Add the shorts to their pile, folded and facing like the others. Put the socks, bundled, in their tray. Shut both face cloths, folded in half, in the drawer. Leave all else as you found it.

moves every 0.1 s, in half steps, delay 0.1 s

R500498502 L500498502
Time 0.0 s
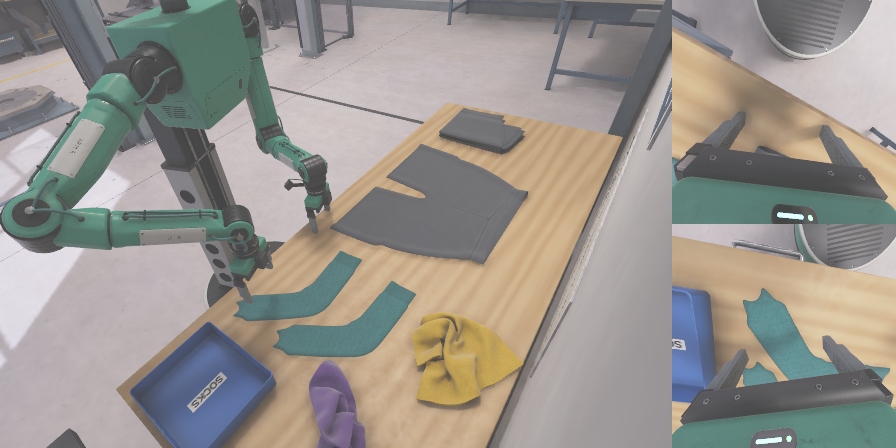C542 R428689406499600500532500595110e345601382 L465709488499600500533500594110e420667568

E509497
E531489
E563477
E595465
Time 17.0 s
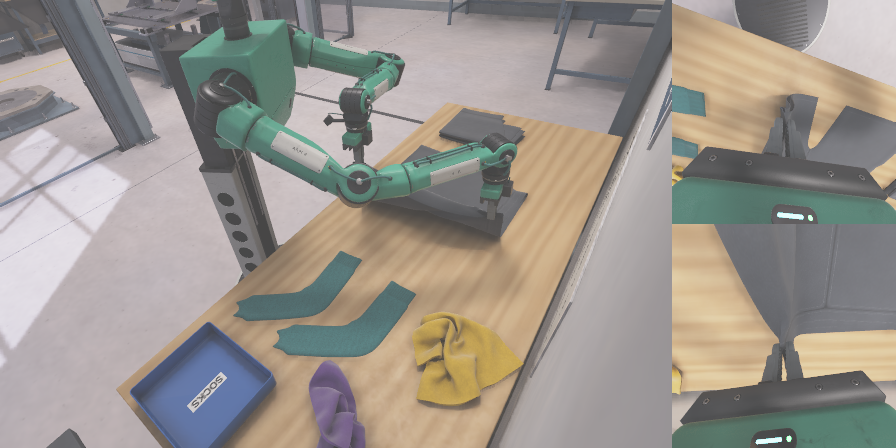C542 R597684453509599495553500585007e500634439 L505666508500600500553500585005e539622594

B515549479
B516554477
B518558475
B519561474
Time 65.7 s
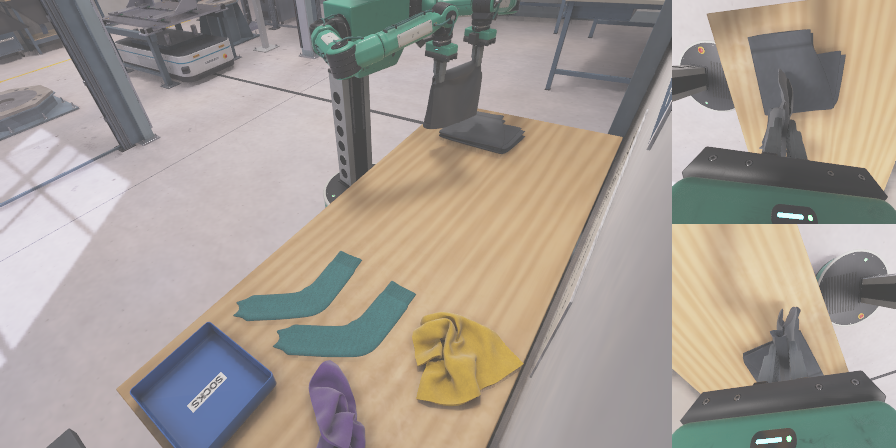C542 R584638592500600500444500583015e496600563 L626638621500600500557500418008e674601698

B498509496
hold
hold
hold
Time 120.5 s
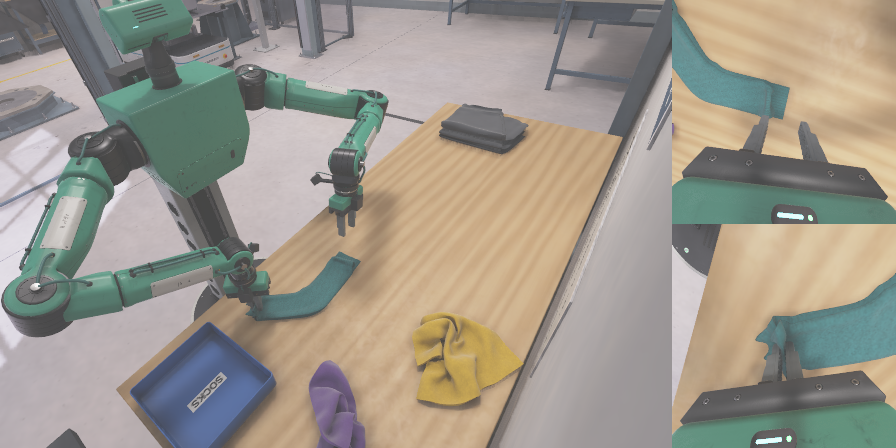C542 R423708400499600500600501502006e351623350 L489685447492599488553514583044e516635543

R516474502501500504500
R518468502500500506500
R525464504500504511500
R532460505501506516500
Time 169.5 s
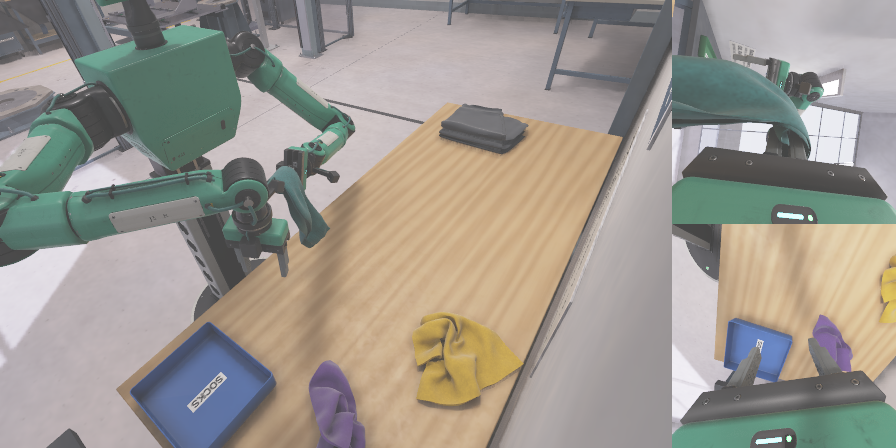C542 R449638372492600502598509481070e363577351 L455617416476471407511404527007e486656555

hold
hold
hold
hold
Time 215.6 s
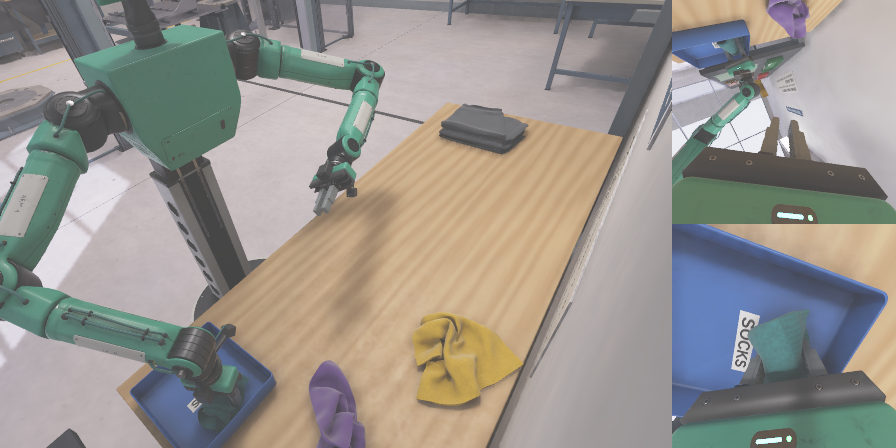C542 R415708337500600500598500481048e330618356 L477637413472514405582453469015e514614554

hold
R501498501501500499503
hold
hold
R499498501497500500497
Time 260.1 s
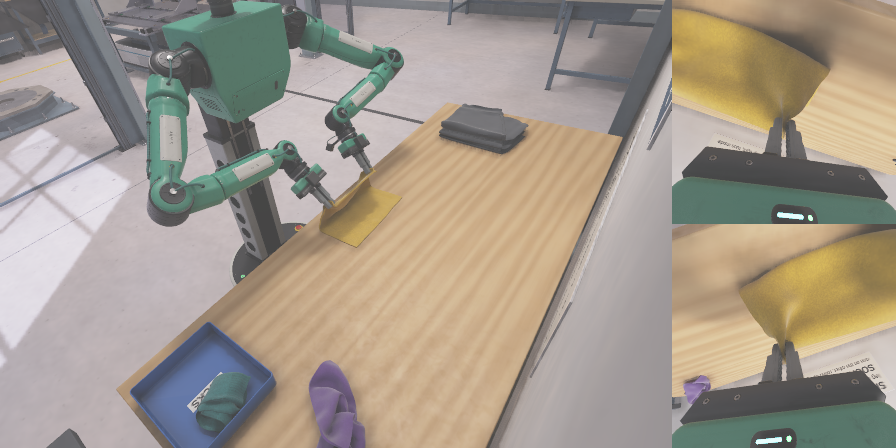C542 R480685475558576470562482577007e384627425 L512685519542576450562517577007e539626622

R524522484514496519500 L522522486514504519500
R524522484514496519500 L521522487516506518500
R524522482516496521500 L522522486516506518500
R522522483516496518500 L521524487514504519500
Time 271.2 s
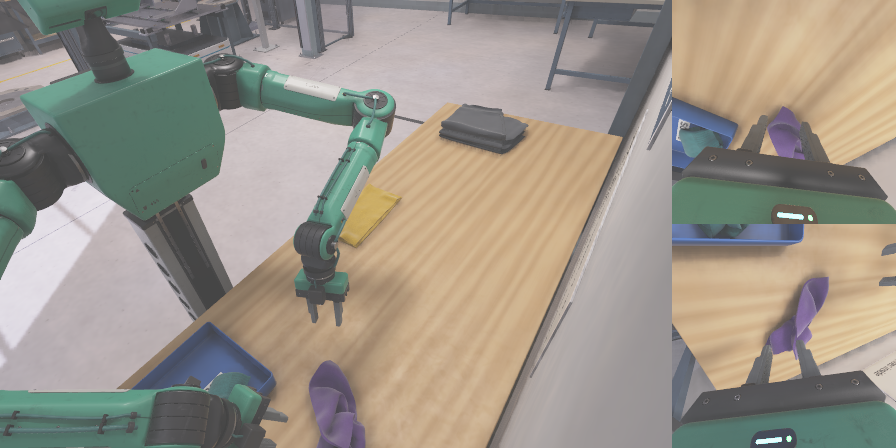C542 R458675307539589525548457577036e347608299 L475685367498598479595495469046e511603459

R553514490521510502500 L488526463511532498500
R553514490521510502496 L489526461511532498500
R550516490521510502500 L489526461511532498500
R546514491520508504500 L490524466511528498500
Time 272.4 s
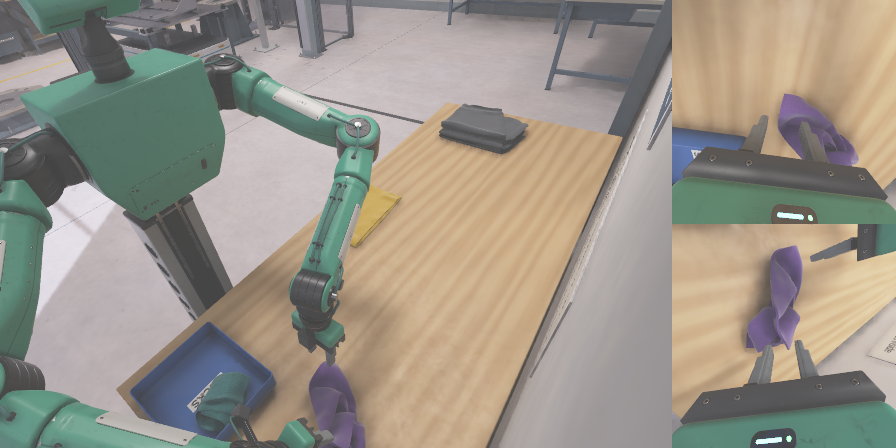C542 R475681303540582542557442559032e365614304 L471694354495600494578500437046e501606441

L500496503
hold
R500498503
hold
R501500504501500499503 L500502503495500494500
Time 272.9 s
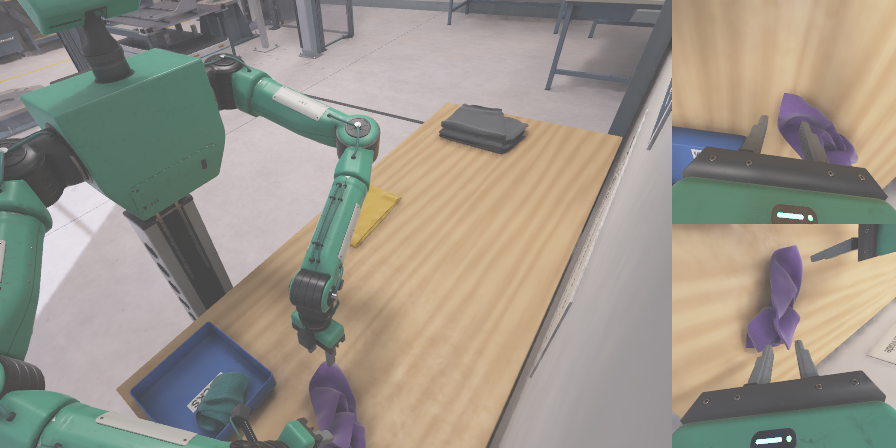C542 R475681303540582542557442559032e365614304 L471694354495600493578500437046e501606441

R504502504506500495500 L498510504488500484500
R506504503506500492500 L496514504483500475497e500492497
R506504503506502492500 L496514501481500474500
R506502503508502490504 L496514501480500475500
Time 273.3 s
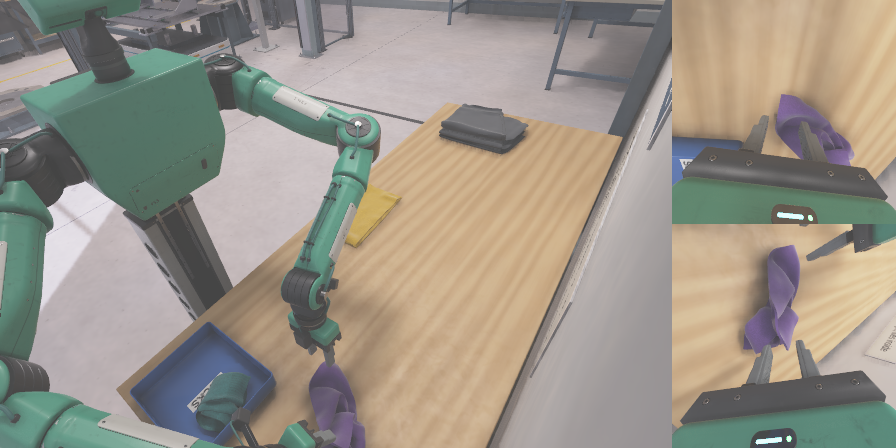C542 R476682303543578545555438556035e365617305 L471696354508598484576483438043e501605441

R504504504509500492500 L496514504480498475500
R507504505509500492503 L496514504480498475500
R508504506509500492500 L496514504481500474500
R505504506508500490500 L496512504481500474497
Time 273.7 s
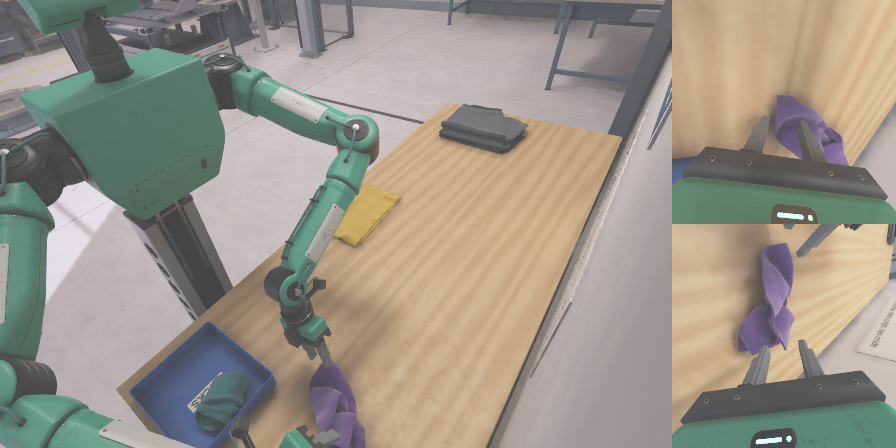C542 R478683304548572550551431551042e366621307 L470700354527592470571460442043e500608440

R505502506508500490500 L496512504481500474500e486520488
R507506507506500495500 L497512503485500481500e488516489
R512512513 L503510497
R515516516500500500503 L510510496499498499500
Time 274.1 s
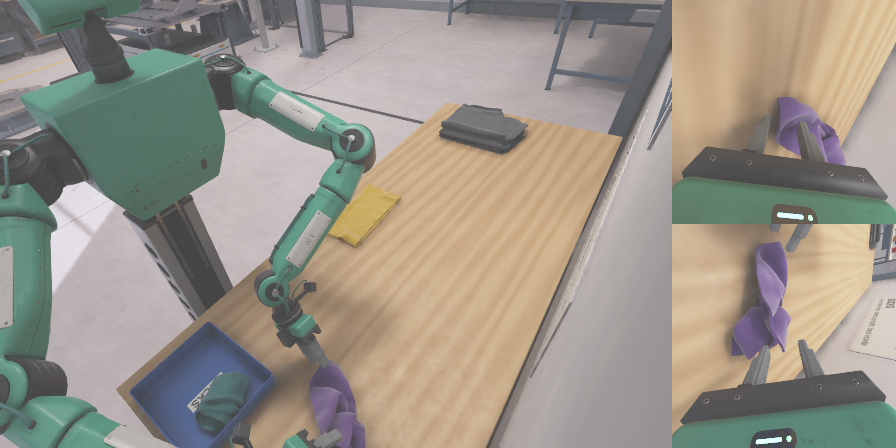C542 R480685305552567553547426548042e367624309 L470703354541582460563443448040e498611439

R515516519 L510510496
R512514516 L507508496
R511512515 L507502493
R509510513 L507498493
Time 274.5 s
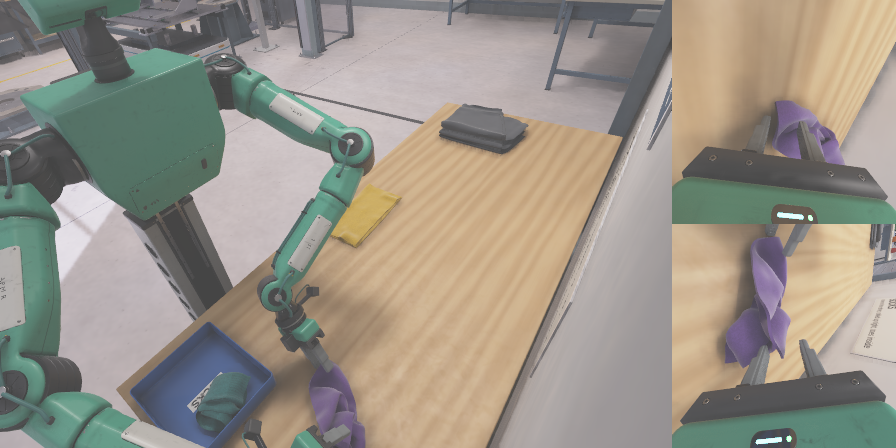C542 R483689308552567553547426548045e370626311 L472705353541582460564443448040e497613438

R508510512e518502508 L510498493
R508510515e518502508 L512498495
R509510513e521504511 L512498495
R507506510 L507498496
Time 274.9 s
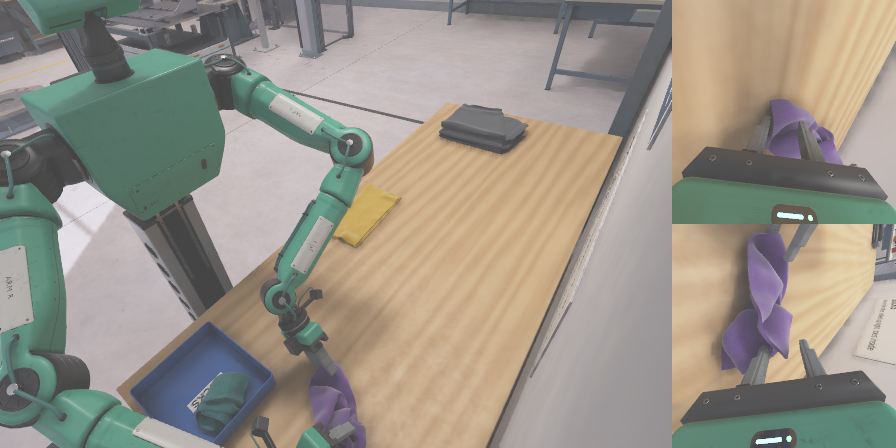C542 R485692310552567553547426548045e373627312 L474705351541582460564443448040e497612438

R503502506
hold
hold
R498496504
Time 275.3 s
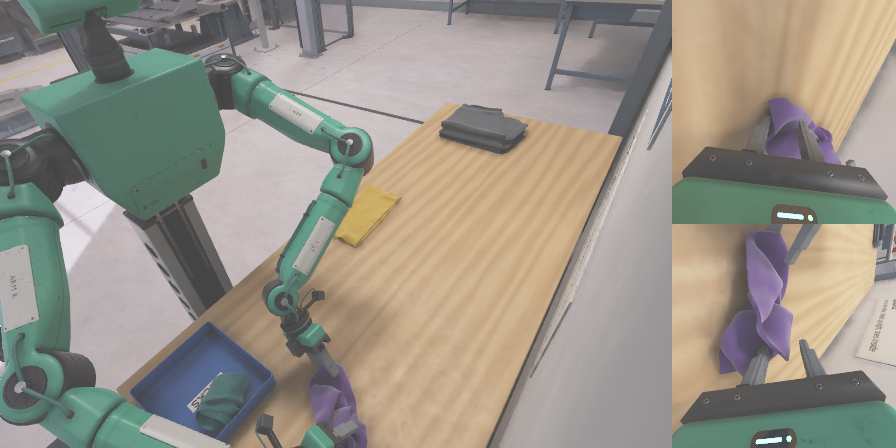C542 R486693311552567553547426548045e373627313 L475705350541582460564443448040e497612438

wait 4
L500498506
R498496504
hold
hold
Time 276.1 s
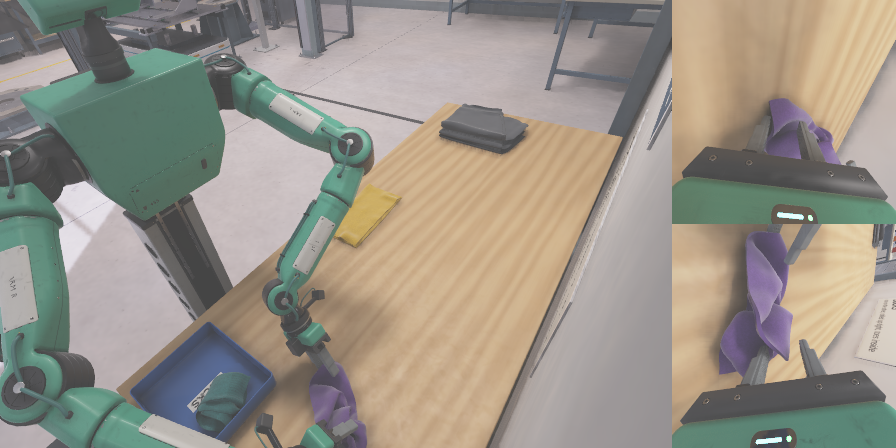C542 R486692311552567553547426548045e373627313 L475705350541582460564443448040e497612438

hold
R499498501500500500492 L497500503500500500494
R500498503500500500485 L497502503500500500488
L497502506
R500498503500500500494 L497502506499500499492
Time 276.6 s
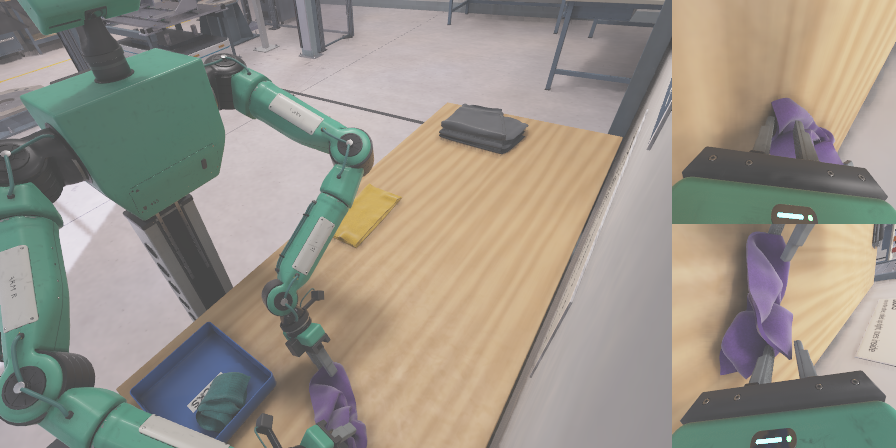C542 R486693311552567553547426548030e373627313 L474706351541582460564443448028e497613438

L497502506
R498498504499500499490 L496500504500500500495
R500498506499500499493 L497500503
R500496503500500500496 L498502504500500500494
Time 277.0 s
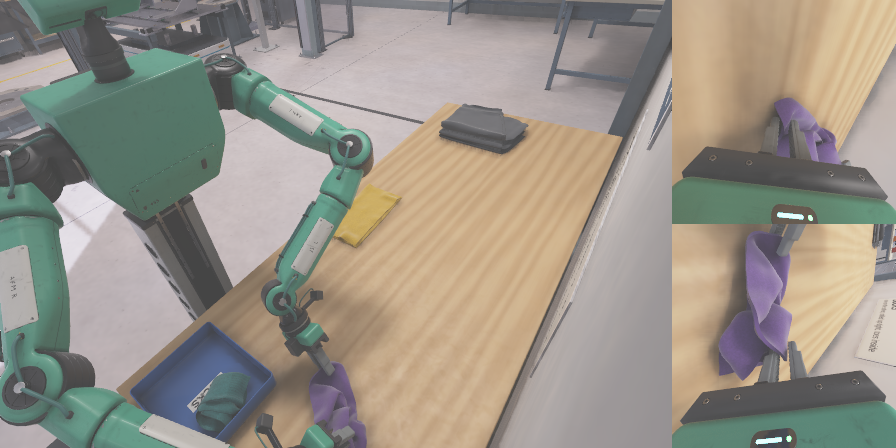C542 R486693311552567553547426548015e373628313 L474707351541582460564443448015e497613438

R500496503 L497502506
R500498503500500500497 L497502506500500500497
hold
R498498504500500500495 L498500504
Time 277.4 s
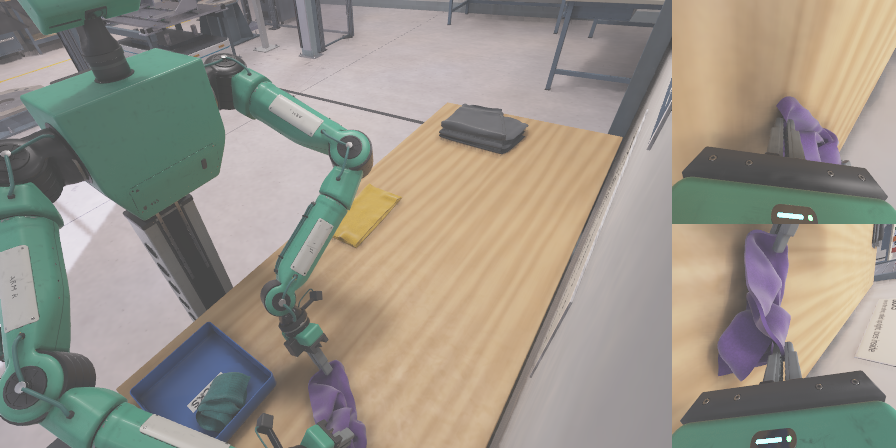C542 R486693311552567553547426548004e373628313 L473708352541582460564443448004e497614438

L497500506
R500496503
hold
hold
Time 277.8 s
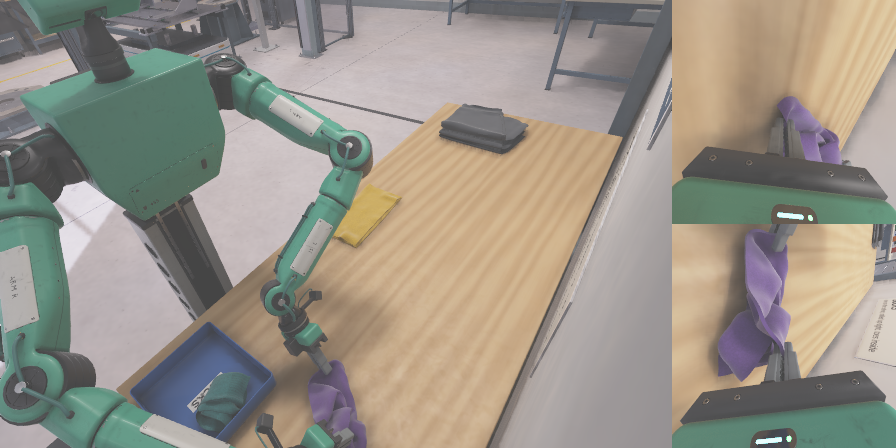C542 R486693311552567553547425548003e373628313 L473708352541582460564443448004e497614438

hold
R496472504497514503500 L504468507500494500500
R491446508495530507500 L509438513499486501500e515464502
R487436509494534508500 L512424516497482500500
R488436511495534507500 L515426519500482500500
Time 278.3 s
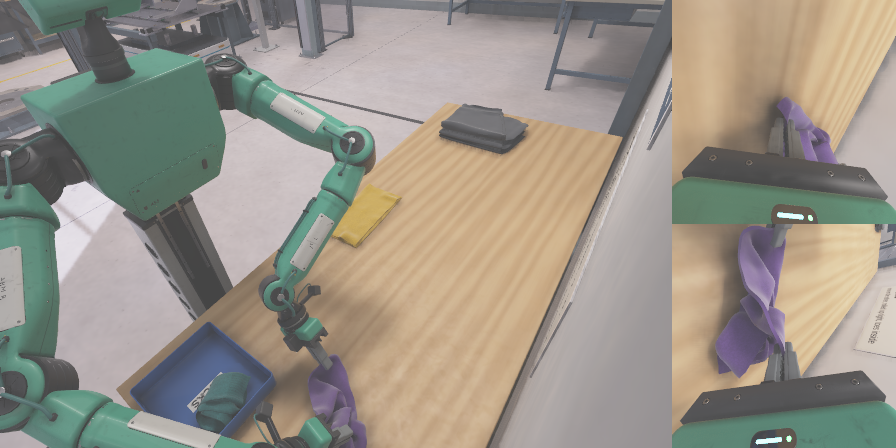C542 R485686312557570544556429542003e364621307 L474699353544582463567443453004e500608440

R491438511495534507500e470440470 L520428519500482500500
R491440514495534507500 L524428521500482500500
R491438517498536504500 L526428525499488496500
R490436522503536503500 L527426530497494494500e523456525
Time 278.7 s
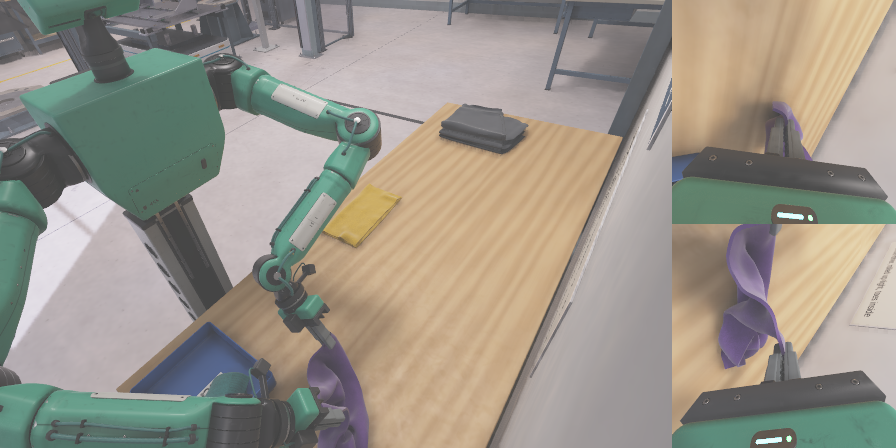C542 R483673314562574525568433528003e357608300 L479683357549582469573442462004e504600443

R489436524504534502500 L532424533496496493500e524448530
R490438525503534500500 L537426534496496493500
R490440528503536500500 L538428536496496493500
R490440528503536500500 L539426537498496491500
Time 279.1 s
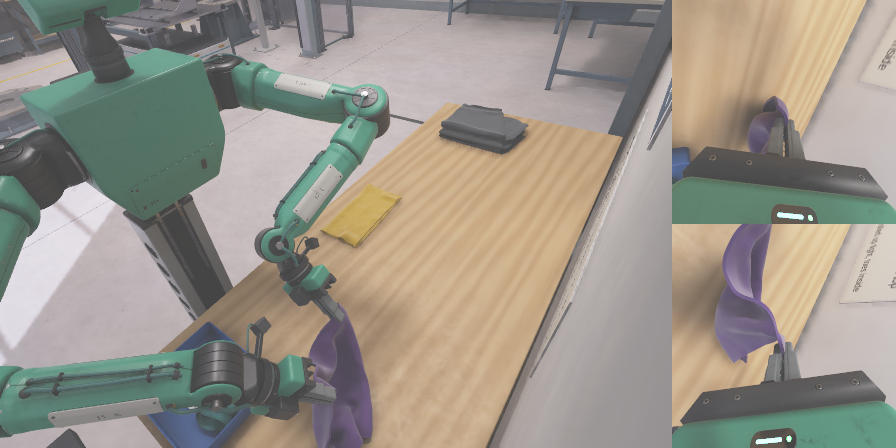C542 R480659319567574509574433508003e353600298 L486667364554578468570438466004e510589452

R491440529503536500500 L541428539498496491500
R494442535503534500500e507498499 L543430542496496493500e520454552
R498446542500534497500e527492503 L545432543496504493500e521452565
R499448547497534494500e537494505 L546434545496514493500e520456579
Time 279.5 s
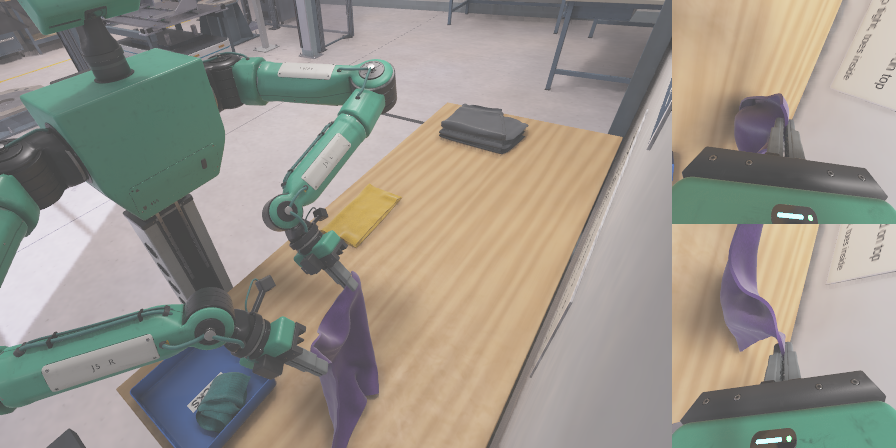C542 R479647325567574493573433488003e355598298 L496652372559574467567433469004e515578465

R503446551498534491500e545500508 L547436549495516491500e518460589
R504446555498534491500e555506513 L547438549495516491500
R503448557498534491500e565524522 L549438548495516491500
R503450557498534491500e569546529 L548440551495516491500
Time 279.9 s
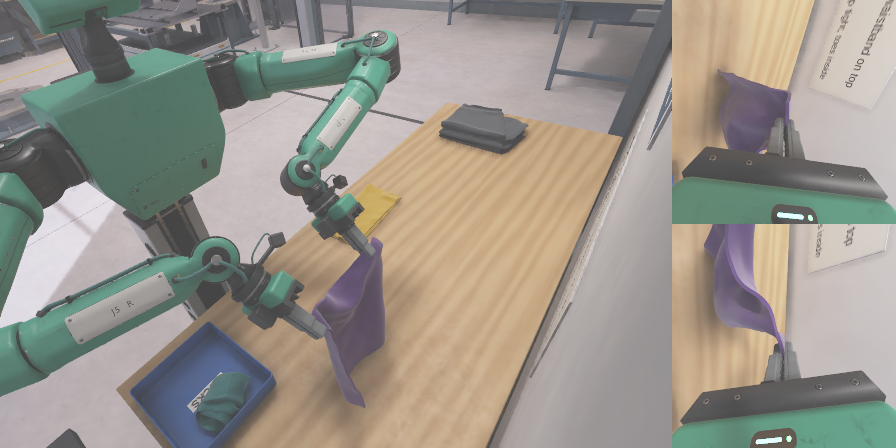C542 R480635336567569473563428472003e366600301 L506638382558569457559428464004e518570486

R503450557498534491500e580554541 L548440551496518493500
R502454552498532491500e580552546 L544444546496516493500
R500472533497520494500e551534532 L526464528497510494500
R498490510
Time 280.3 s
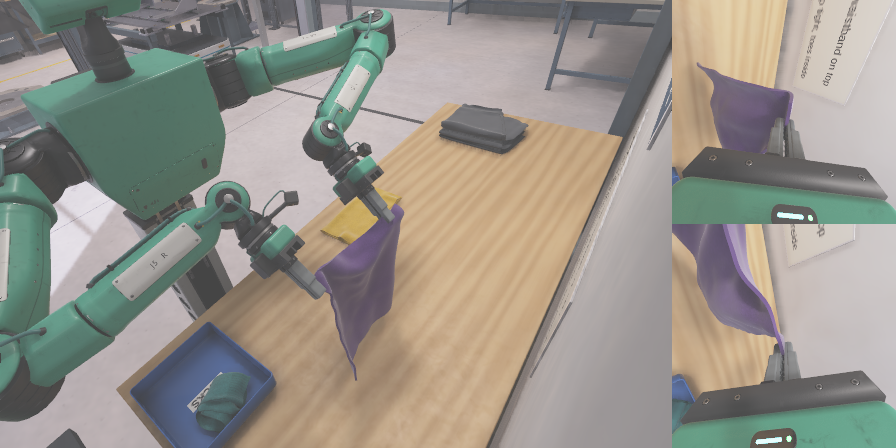C542 R480625348563565457551424459003e381609309 L517626393556564448550424460004e516566506

L497498497
hold
hold
hold
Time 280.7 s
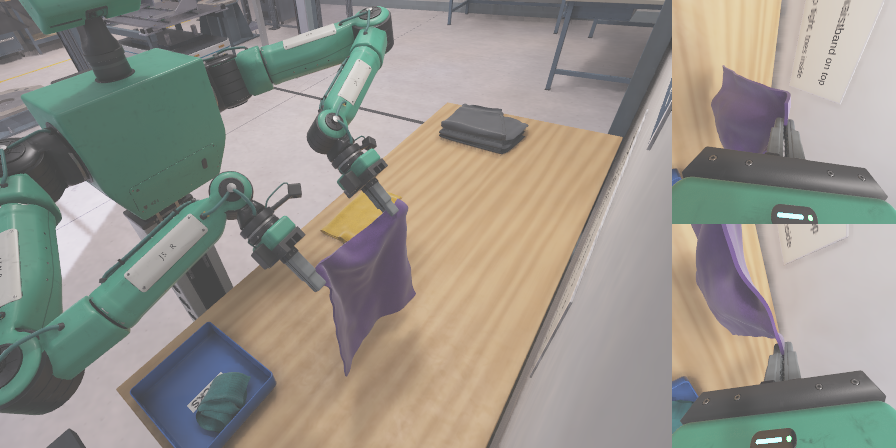C542 R480625348563564456550424459003e381609309 L517626392556564447550423459004e516566506

R498500504
L496496501
hold
hold
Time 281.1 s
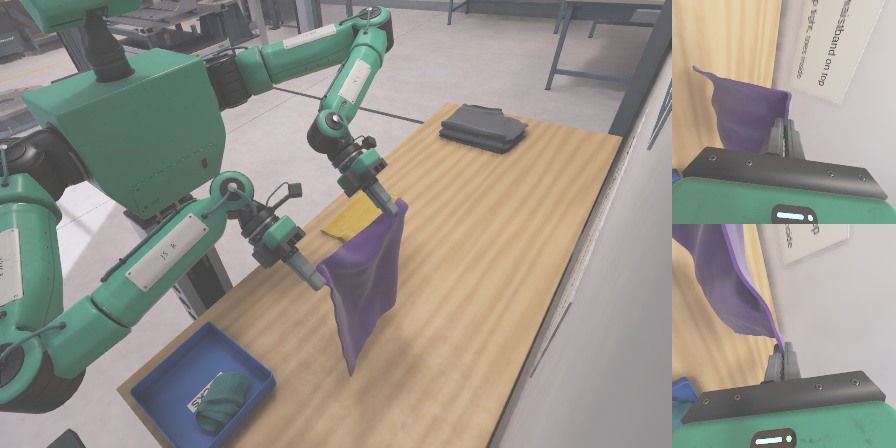C542 R481625348563564456550424459003e381609309 L517625393556564447550423459004e516566506

L497498500
R497498503
hold
hold
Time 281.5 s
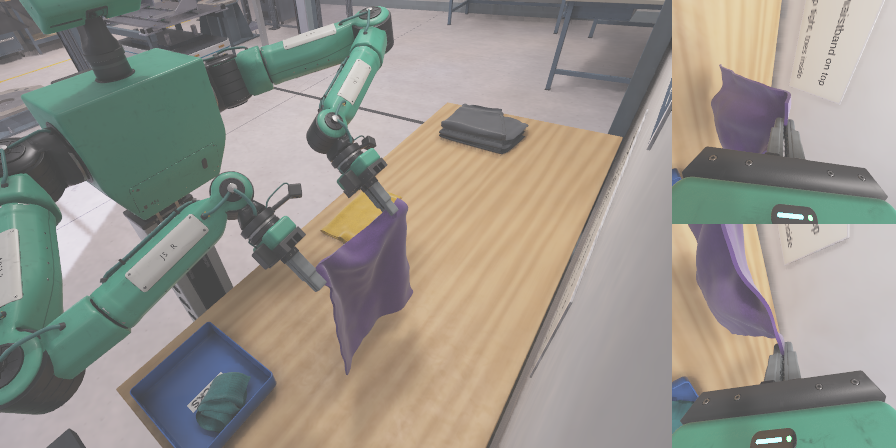C542 R481625348563564456550424459003e381610309 L517625393556564447550423459004e516566506

R497498500
hold
hold
hold
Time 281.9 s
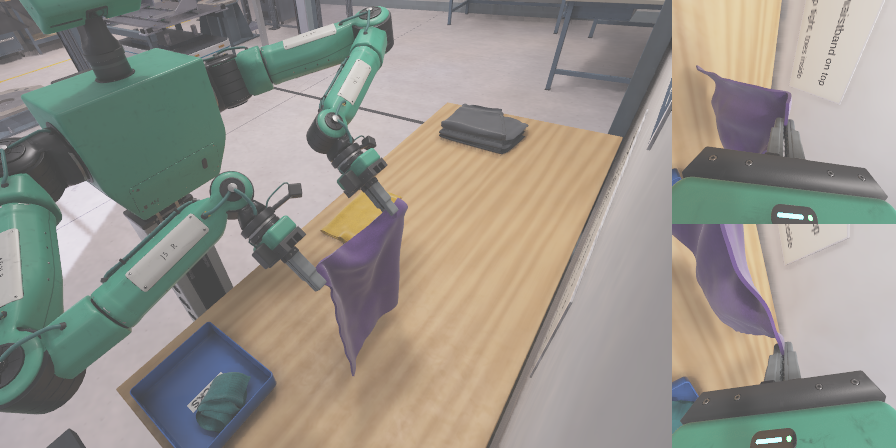C542 R481625348563564456550424459003e381610309 L517625393556564447550423459004e516566506

hold
hold
hold
hold
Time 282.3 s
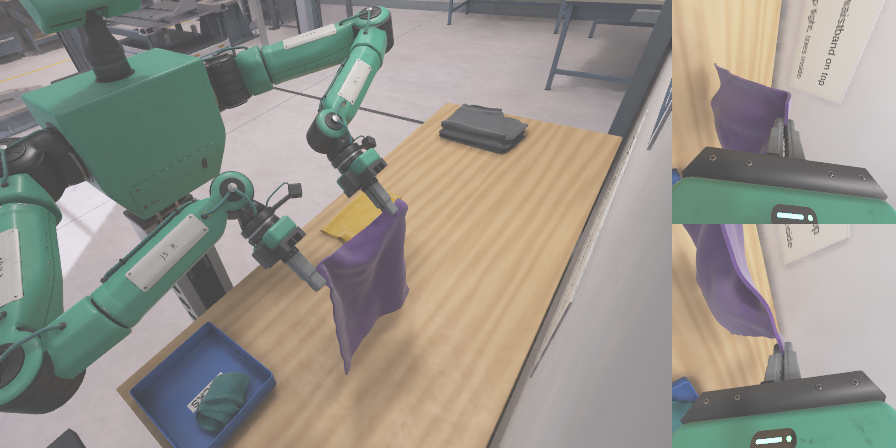C542 R481625348563564456550424459003e381610309 L517626393556564447550423459004e516566506

hold
hold
hold
hold
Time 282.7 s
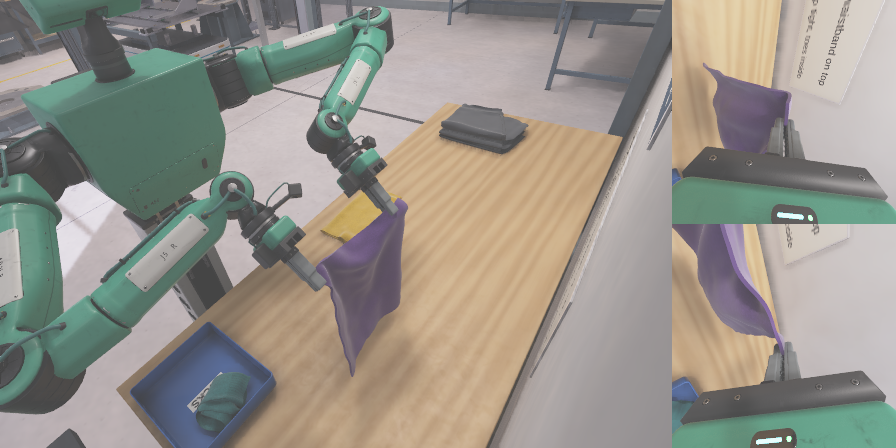C542 R481625348563564456550424459003e381610309 L517626393556564447550423459004e516566506

hold
hold
hold
hold
